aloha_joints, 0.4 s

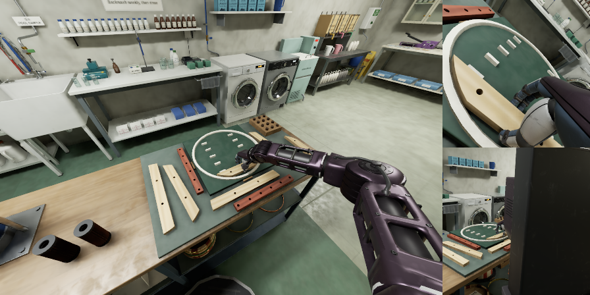R joints 79 30 -101 83 62 -39 34, 588 -42 48, 0 -1 -100, 83 55 -1, 35, tips 13 15 104, 20 63 105, 5 63 105, -9 36 47, -18 35 43. Torso joints 637. Base. Head 6 43. Camera 137 9 583, 73 7 -68, 10 -99 0
[1.387, 0.525, -1.771, 1.447, 1.082, -0.688, 0.585, 0.44, 0.013, 0.015, 0.104, 0.020, 0.063, 0.105, 0.005, 0.063, 0.105, -0.009, 0.036, 0.047, -0.018, 0.035, 0.043, 0.637, 0.000, 0.000, 0.000, 0.101, 0.748]

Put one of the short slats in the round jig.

[1.403, 0.533, -1.764, 1.467, 1.091, -0.708, 0.587, 0.54, 0.013, 0.012, 0.105, 0.020, 0.068, 0.106, 0.005, 0.068, 0.105, -0.009, 0.036, 0.047, -0.018, 0.035, 0.043, 0.637, 0.000, 0.000, 0.000, 0.101, 0.748]
